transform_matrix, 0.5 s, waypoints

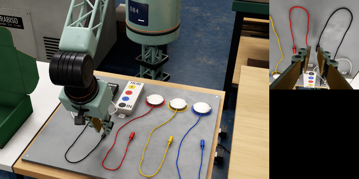R 858 402 79, -40 -13 -91, 29 -96 1, 22. Base. Camera 1480 1013 853, -64 -49 -59, -61 80 -1
matrix: 0.868 0.294 -0.400 0.858 0.262 -0.956 -0.134 0.402 -0.422 0.012 -0.906 0.079; gripper: 0.022
base: 0.000 0.000 0.000

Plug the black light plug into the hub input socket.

matrix: 0.866 0.298 -0.403 0.859 0.270 -0.955 -0.126 0.386 -0.422 0.000 -0.907 0.069
